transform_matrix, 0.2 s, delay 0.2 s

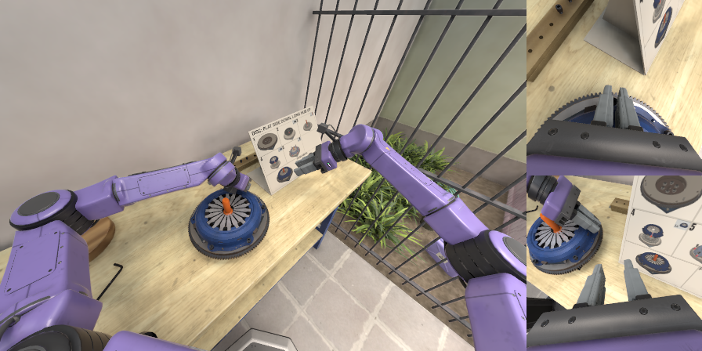R 615 -21 1029, 5 77 -64, 100 -6 0, 32. L 576 169 944, 55 -17 -82, -30 -95 0, 11. Base. Camera 132 15 1427, 72 14 -68, 19 -98 0
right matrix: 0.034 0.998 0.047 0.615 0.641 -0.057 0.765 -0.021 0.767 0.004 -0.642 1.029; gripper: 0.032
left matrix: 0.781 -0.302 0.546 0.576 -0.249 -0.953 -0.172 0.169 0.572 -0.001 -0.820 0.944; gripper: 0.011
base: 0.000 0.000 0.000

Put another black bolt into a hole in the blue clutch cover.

left matrix: 0.781 -0.302 0.547 0.577 -0.248 -0.953 -0.172 0.169 0.573 -0.001 -0.819 0.941; gripper: 0.021
